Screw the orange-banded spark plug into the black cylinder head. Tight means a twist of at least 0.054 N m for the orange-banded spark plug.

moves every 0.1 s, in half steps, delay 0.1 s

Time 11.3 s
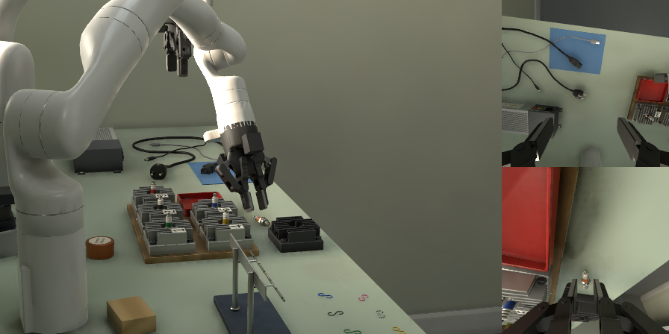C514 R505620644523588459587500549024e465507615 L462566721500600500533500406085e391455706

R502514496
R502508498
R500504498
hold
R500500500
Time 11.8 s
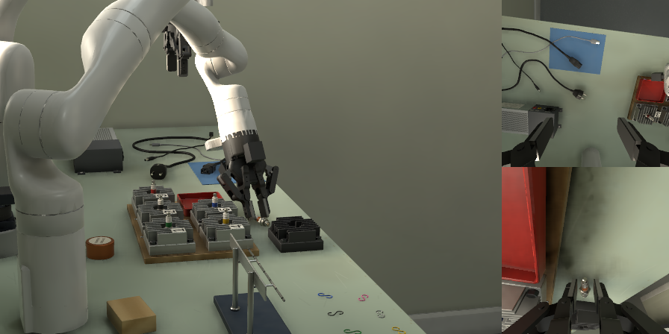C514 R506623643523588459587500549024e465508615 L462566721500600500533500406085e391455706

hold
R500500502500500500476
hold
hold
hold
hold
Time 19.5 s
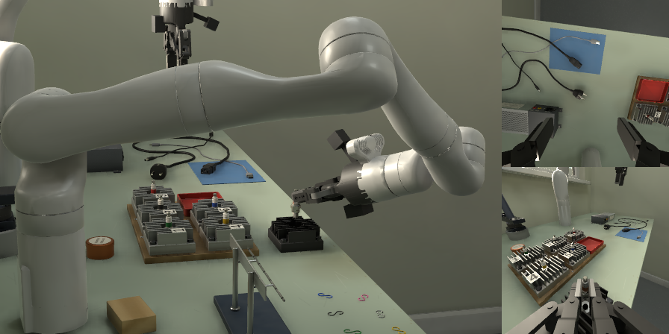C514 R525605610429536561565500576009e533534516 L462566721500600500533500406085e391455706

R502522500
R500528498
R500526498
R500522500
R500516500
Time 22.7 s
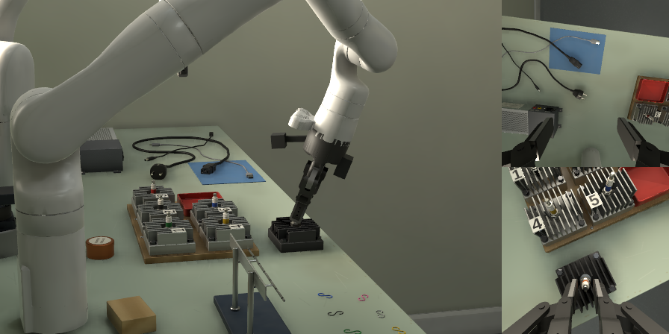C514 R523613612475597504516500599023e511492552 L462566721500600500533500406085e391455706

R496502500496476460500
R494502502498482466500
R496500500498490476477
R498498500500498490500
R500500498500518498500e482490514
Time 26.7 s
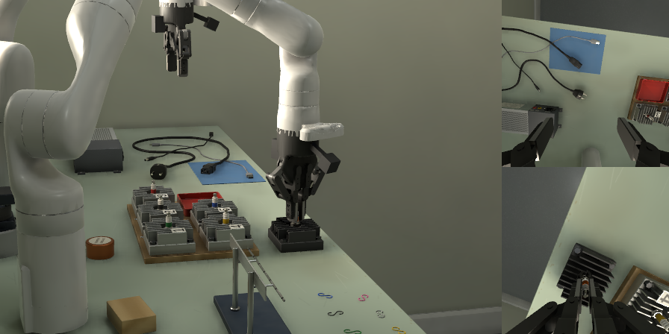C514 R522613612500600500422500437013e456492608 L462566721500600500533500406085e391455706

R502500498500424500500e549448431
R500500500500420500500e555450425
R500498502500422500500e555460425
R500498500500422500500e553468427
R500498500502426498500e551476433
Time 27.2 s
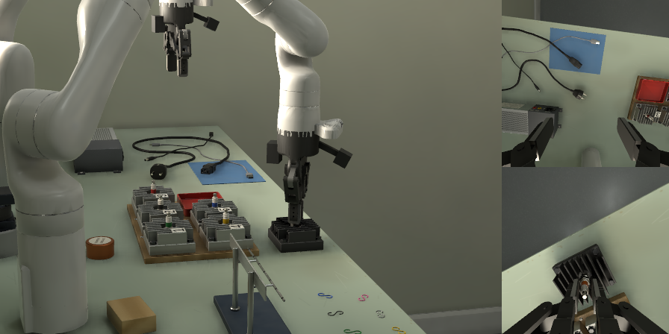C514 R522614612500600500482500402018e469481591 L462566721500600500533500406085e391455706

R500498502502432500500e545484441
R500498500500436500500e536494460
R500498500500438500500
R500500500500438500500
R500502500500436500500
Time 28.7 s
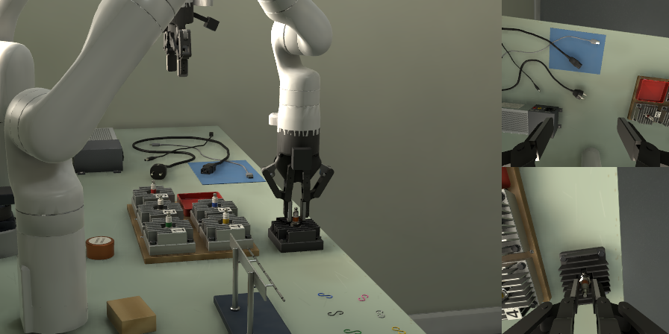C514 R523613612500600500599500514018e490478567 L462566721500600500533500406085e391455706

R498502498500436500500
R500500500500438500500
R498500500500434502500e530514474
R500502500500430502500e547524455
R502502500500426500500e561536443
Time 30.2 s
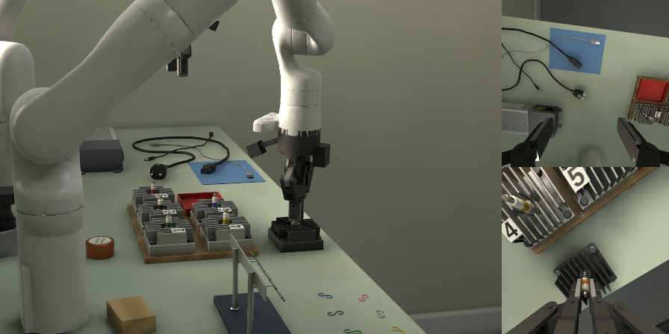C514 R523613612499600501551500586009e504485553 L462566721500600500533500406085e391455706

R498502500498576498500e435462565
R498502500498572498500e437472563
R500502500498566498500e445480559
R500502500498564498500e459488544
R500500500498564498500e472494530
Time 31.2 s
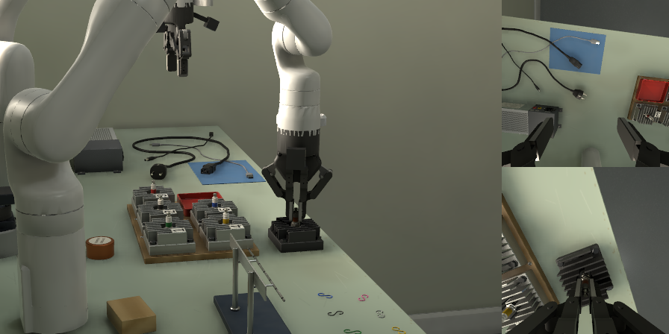C514 R522613612500600501596501473009e484477572 L462566721500600500533500406085e391455706

R500500500498562500500
R500500500500564500500
R500500500500564498500
R500500500498564500500
R502500500498564500500
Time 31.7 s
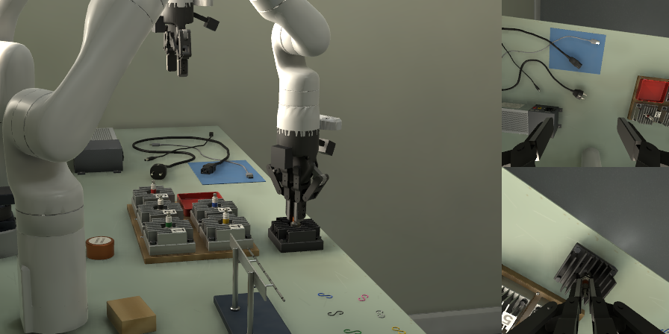C514 R522613612500600501568501426009e480477577 L462566721500600500533500406085e391455706

R500500500500564500500
R502500500500564498500
R500500500498562500500e474506530
R500500500498562500500e466510542
R500500500498568498500e453516557
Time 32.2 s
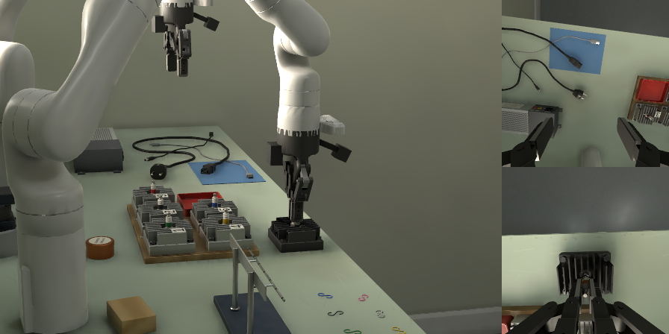C514 R522613612499600501512501401009e475478583 L462566721500600500533500406085e391455706

R500502498498574500500e445526569
R500502498498576500500e441536577
R500502498498576498500e441546579
R500500498496578498500e441558581
R500500498496578500500e445570581
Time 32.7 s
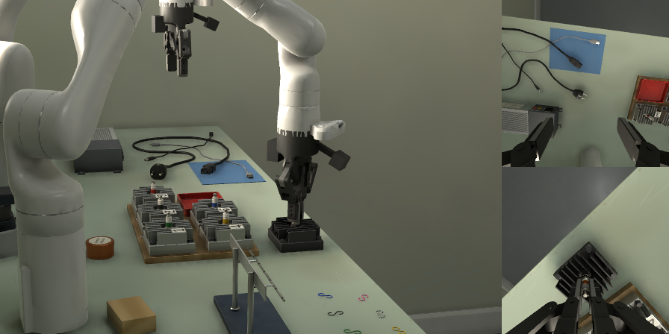C514 R522613612500600501443501418009e461486600 L462566721500600500533500406085e391455706

R502500500498554500500e461556556
hold
R502500500498502498500
hold
R502500500498500500510
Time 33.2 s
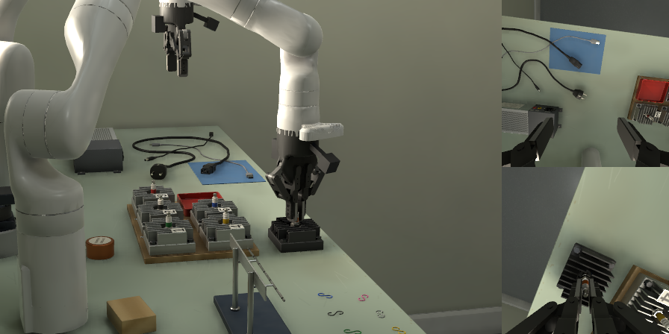C514 R522613612500600500420500440009e453496611 L462566721500600500533500406085e391455706

R502500500500498500509
R500500498500492500500
R496502496498470500500e514474476
R498502498500440500500e535448446
R502500500500424500500e549438427
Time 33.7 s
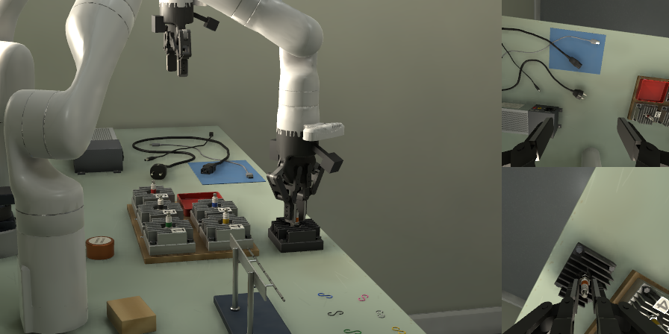C514 R522614612500600500431500427018e455494609 L462566721500600500533500406085e391455706

R500498500500420500500e553444423
R498496502500422500500e553454425
R502498500500424500500e553464427
R500498502502428500500e551474433
R500498500502434500500e547482439
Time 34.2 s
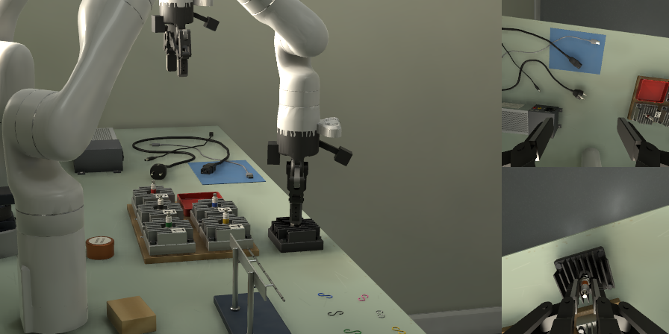C514 R522614612500600500499500400018e470480590 L462566721500600500533500406085e391455706

R500500500500436500500e543488447
R500500500500436500500
R502498502502436500500
R500500500502438500500
R498502498500438500500
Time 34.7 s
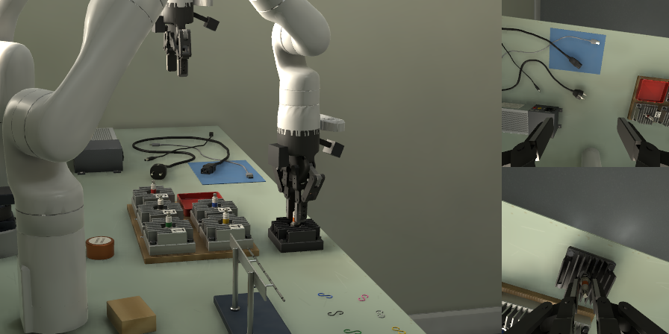C514 R523613612500600500558500419018e480477577 L462566721500600500533500406085e391455706

R498500500500436500500
R500500500500436500500
R502500500500438500500
R500502500500438502500
R500500500500436502500
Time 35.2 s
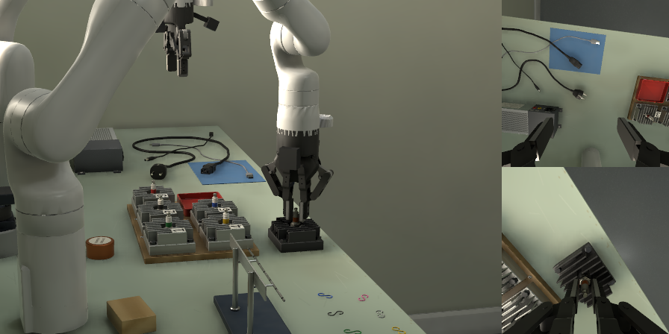C514 R523613612500600500595500467018e485477572 L462566721500600500533500406085e391455706

R500500498500436500500
R500500500500436500500
R498502500500436500500
R500500500500438500500
R500500498500438502500
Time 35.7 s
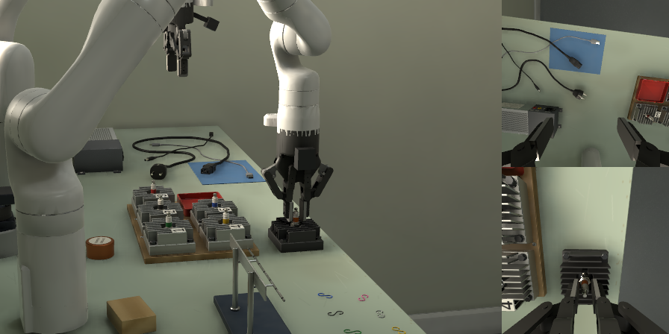C514 R523613612500600500596500529018e490478566 L462566721500600500533500406085e391455706

R500500500500436502500
R500502500500436500500
R498502500500436500500e528512474
R500500498500436500500e544522459
R500500500500436500500e553530451
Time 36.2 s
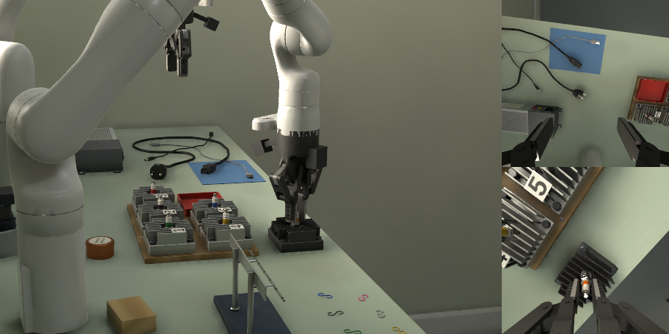C514 R522614612500600500561500579018e496481560 L462566721500600500533500406085e391455706

R500500500500430500500e561542445
R500502500500426500500e567554443
R502500500500436500482e559556451
R502500502500466500500e534534476
R500502500500504500500e500502504
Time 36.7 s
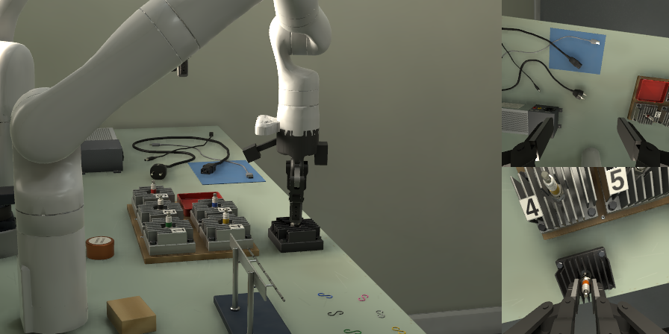C514 R523613612500600500504500600011e512492546 L462566721500600500533500406085e391455706

R498502500498542502500e466468532
R498502498498568502500e443448553
R498502498500578500500e433448561
R498502498498578498500e433456563
R498502500498576498500e435466565
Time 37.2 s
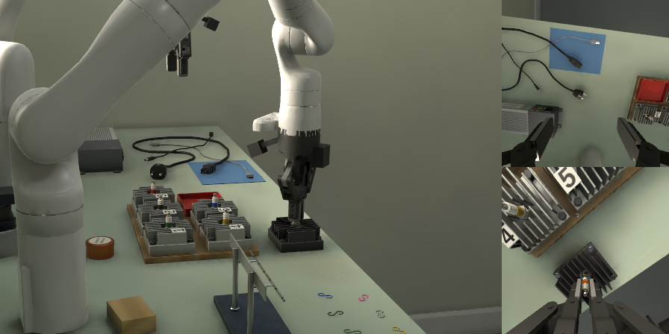C514 R523613612499600501552500586009e503484554 L462566721500600500533500406085e391455706

R498502500498574498500e437472565
R500502500498568498500e449482553
R500502500498564498500e464490536
R500502500498564500500e476496526
R500502500500564500500
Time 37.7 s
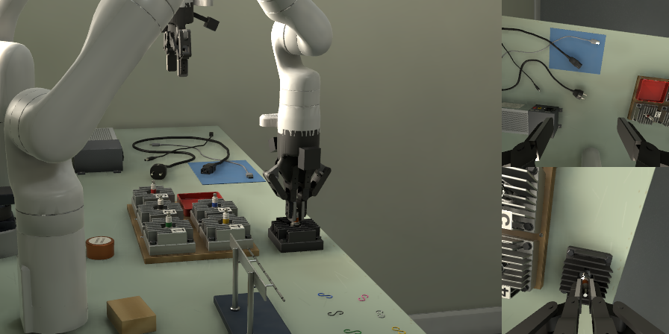C514 R523613612500600500594500535009e489478567 L462566721500600500533500406085e391455706

R500502500500564498500
R500502500498564498500
R500502500498562500500
R500502500500562500500
R500502500500564500500
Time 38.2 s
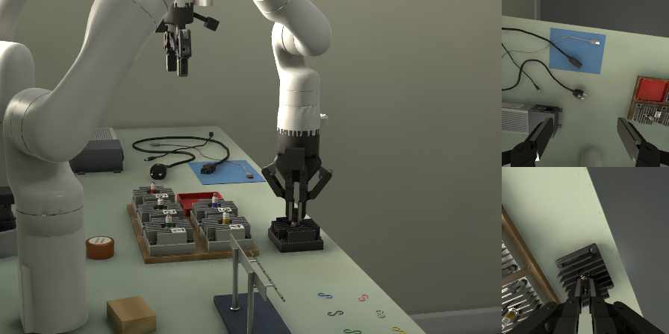C514 R522613612500600500596500474009e484477573 L462566721500600500533500406085e391455706

R500502500498564500500
R500502500498564500500
R500502500500564500500
R500502500500564500500
R500502500498562500500
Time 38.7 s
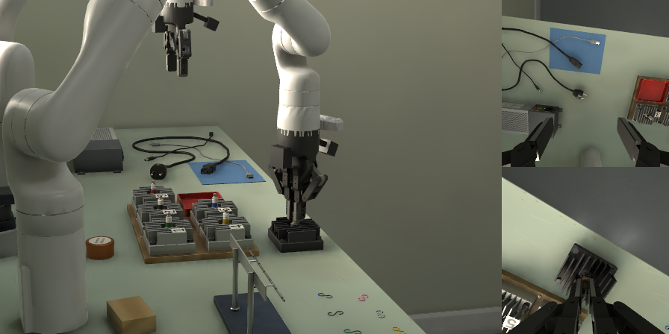C514 R522613612500600501558501418009e478477579 L462566721500600500533500406085e391455706

R500502500498562500500
R500502500498564500500e470508536
R500502500498564500500e457514553
R500502500498564500500e451520561
R500502498498570500500e445530569
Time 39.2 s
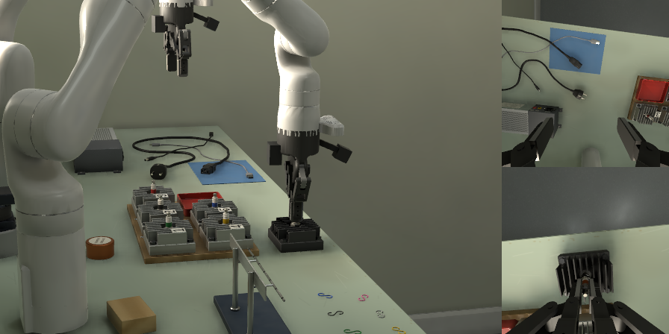C514 R522613612499600501499501400009e470480590 L462566721500600500533500406085e391455706

R500502498498578498500e441540577
R500502498498578498500e441552581
R500502498498578500500e443562581
R500502498496578500500e447574579
R500500500496566500510e457572569
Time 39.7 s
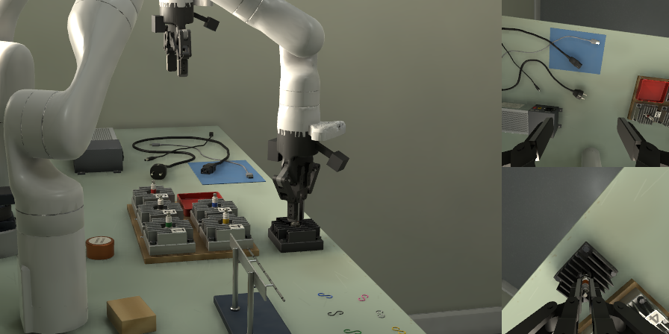C514 R522613612500600501436501423009e457490606 L462566721500600500533500406085e391455706

R500500500498532498509e474544538
R500500498498494498500e496504504
R500502498496458500500e522464468
R500502498498432500500e541436440
R502498500500422500500e549432427
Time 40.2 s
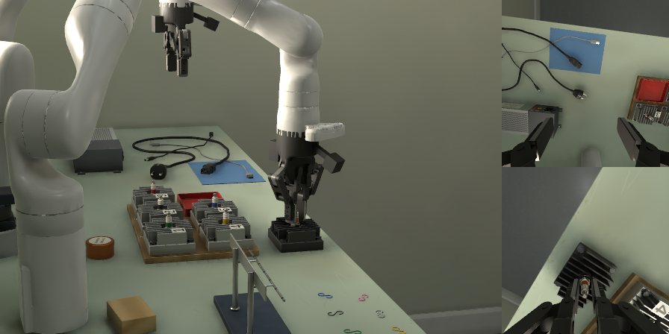C514 R523614612500600500436500423018e454495611 L462566721500600500533500406085e391455706

R498498500500422500500e551442425
R498498502500422500500e551452427
R500498500500424500500e553462427
R500498500500426500500e553470429
R500498500502426500500e555478431
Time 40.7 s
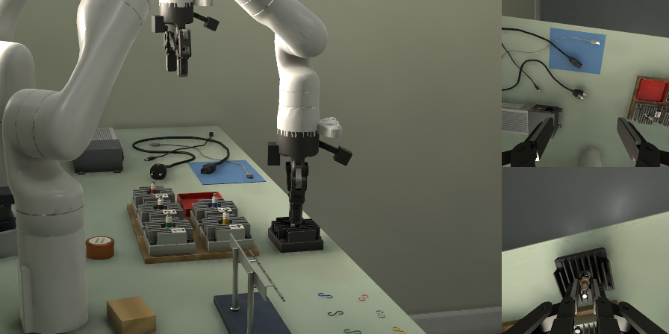C514 R522614612500600499513499401018e471479587 L462566721500600500533500406085e391455706

R500498502502426500500e553484435
R500498500500432500500e549492443
R500498502500436500500e536496460
R500500500500436500500
R500502500500436502500
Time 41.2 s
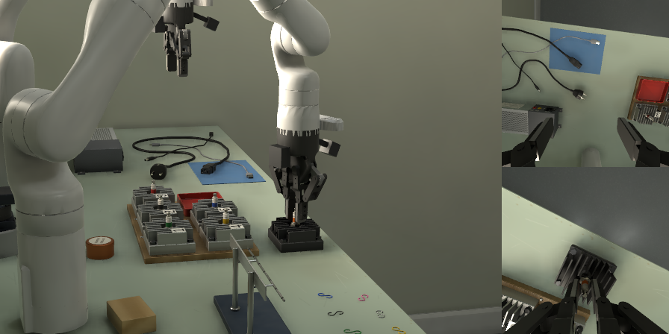C514 R523613612501600500572499430018e482477575 L462566721500600500533500406085e391455706

R498502500500438502500
R498502498500438500500
R500500498502436500500
R500500500500436502500
R500500500500438502500
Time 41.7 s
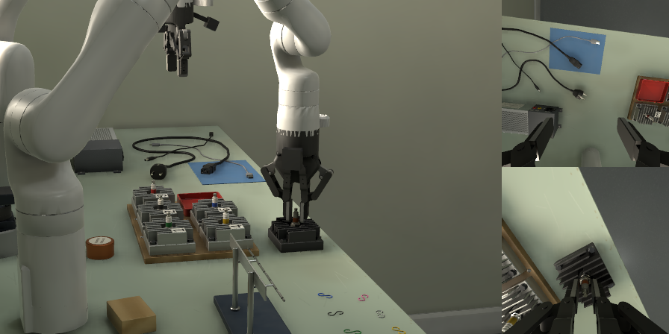C514 R523613612500600500598500479018e487478570 L462566721500600500533500406085e391455706

R498500500500438500500
R502500498500438500500
R498502502500436502500
R500502500500436500500
R500502500500436500500e536514464
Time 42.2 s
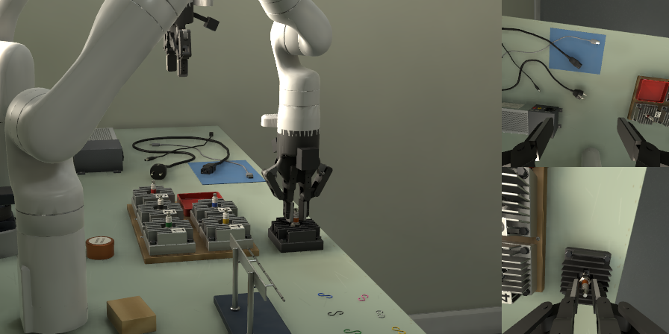C514 R523614612500600500592500539018e492479565 L462566721500600500533500406085e391455706

R500500500500434500500e553524447
R502500498500430502500e561534441
R498500500500426502500e563544441
R500502500500426500500e567554443
R500502500500426500500e567564445
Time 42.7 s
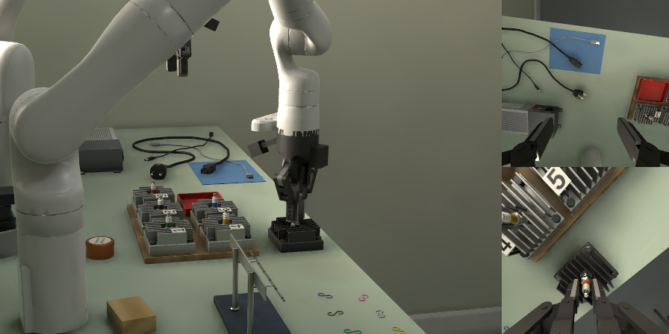C514 R522613612500600500540500592018e509489548 L462566721500600500533500406085e391455706

R500502500500424500482e565574449
R502502500500446500500e548560465
hold
R498502500498522502500e486482514
R496502500498558502500e454444539
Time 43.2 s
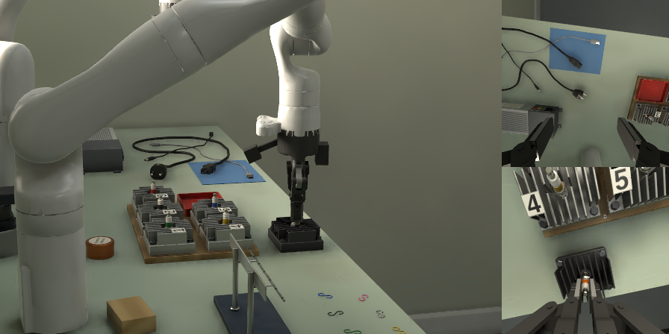C514 R523613612500600500505500600009e519501541 L462566721500600500533500406085e391455706

R496502500498576500500e437430553
R496502500498578500500e431434559
R496502500500576500500e431444563
R496502500498576498500e433454563
R498502500498572498500e437464563
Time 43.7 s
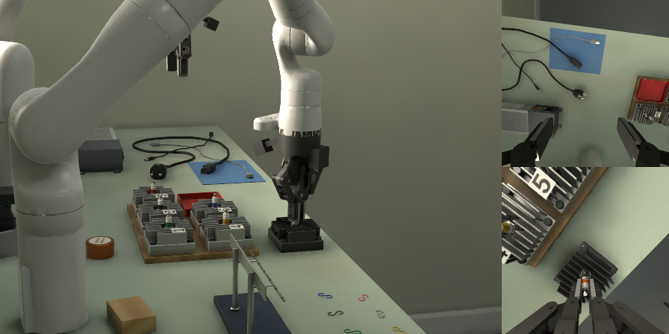C514 R523613612499600500574500567009e500483556 L462566721500600500533500406085e391455706

R498502502498568498500e441472561
R498502502498566500500e447480557
R498500502500564500500e458488542
R500500502500562498500
R500500502498564498500
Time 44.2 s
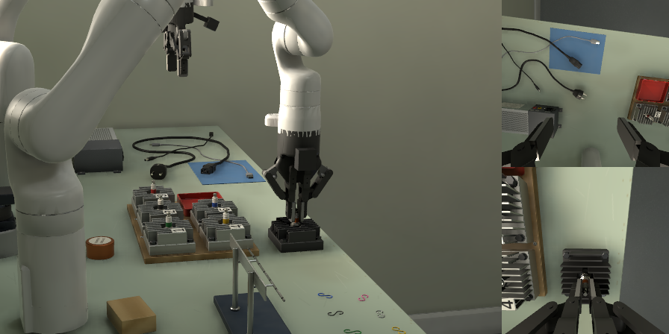C514 R523613612499600500599500516009e489478567 L462566721500600500533500406085e391455706

R500500502500564500500
R500500502500564500500
R500500502500564498500
R500500502500562498500
R502500502500562500500
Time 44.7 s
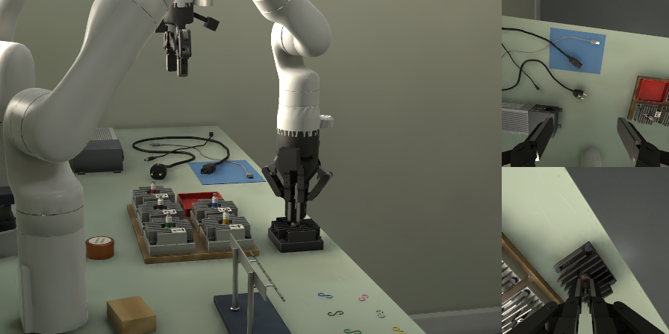C514 R522613612500600500587500451009e483477574 L462566721500600500533500406085e391455706

R502500502500564500500
R502500502498564500500
R502500502500564500500
R502500502500564498500
R502500500500564498500
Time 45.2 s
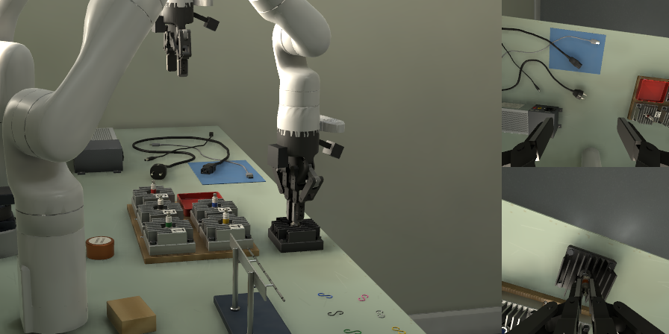C514 R522614612499600500547501412009e479477578 L462566721500600500533500406085e391455706

R502500500500564498500
R502500500498564500500e472508534
R502500500498566500500e459514552
R502500498498572498500e445522567
R502500498498576498500e441530573
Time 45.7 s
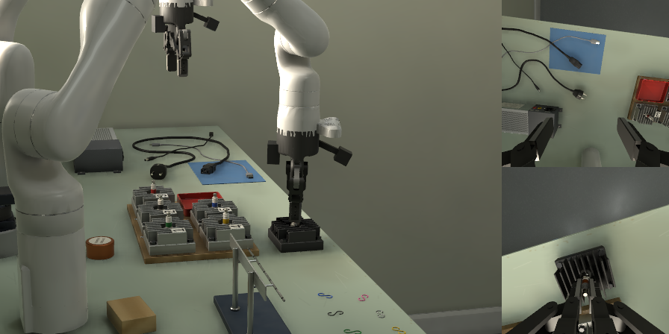C514 R522614612499600501486501401009e472479586 L462566721500600500533500406085e391455706

R502500498498578498500e441542577
R502500498498578498500e441552581
R502500498496578498500e443564581
R502500498496554498500e461550558
R502500498498522498500e482524526
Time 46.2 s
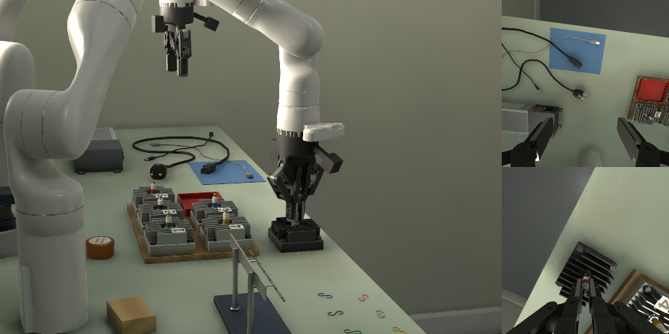C514 R522614613500600501423500436009e457491606 L462566721500600500533500406085e391455706

hold
hold
R502500498498496500510
R502500498498488500509
R500500496500460500500e524468466
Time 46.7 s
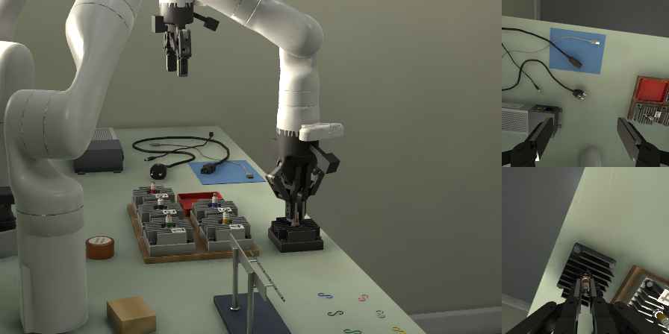C514 R523613613500600500421500439017e455494609 L462566721500600500533500406085e391455706

R496502498500432500500e545444435
R500500498500422500500e553442423
R498498502500420500500e555454425
R502498500500422498500e555462427
R500498502500424500500e553472429
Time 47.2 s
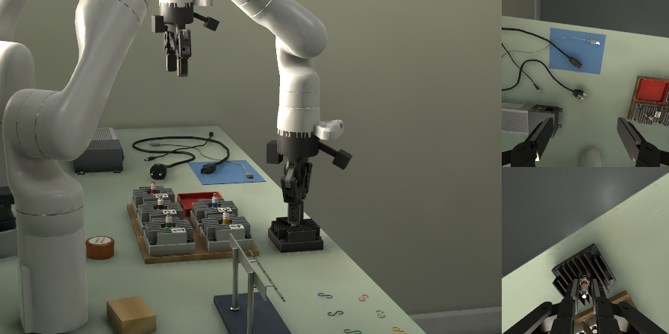C514 R522614612500600500475500403018e466482594 L462566721500600500533500406085e391455706

R500498500500430500500e551480437
R502498500502434500500e547486441
R500500500502436500500e541494452
R500500500500438500500e530496466
R498498502500438500500e522498476
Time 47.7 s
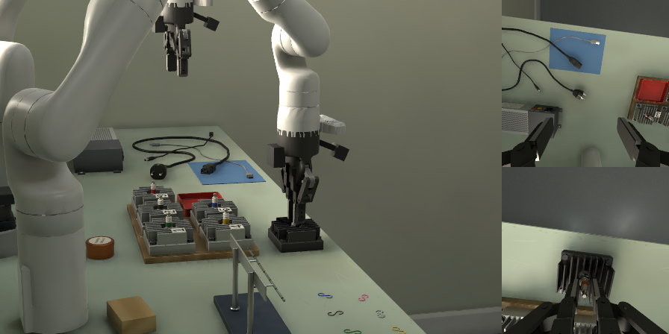C514 R523614612500600500540500408018e480477578 L462566721500600500533500406085e391455706

R500500500500436502500e520500480
R500502498500436502500
R500502498500438500500
R498502500500438500500
R500500500500436500500
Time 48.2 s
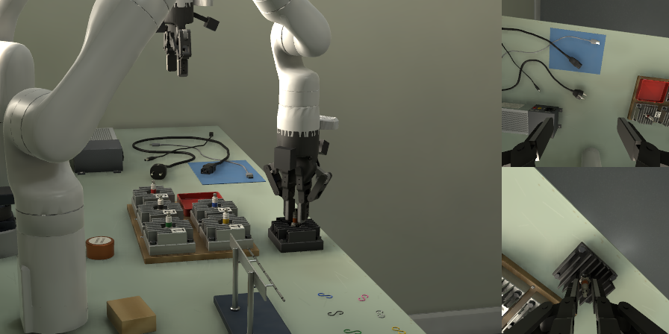C514 R523614612500600500586500448018e485477572 L462566721500600500533500406085e391455706

R500500500500436500500
R500500500500438502500
R500500498500436502500
R500500498500436500500
R498500500500436500500
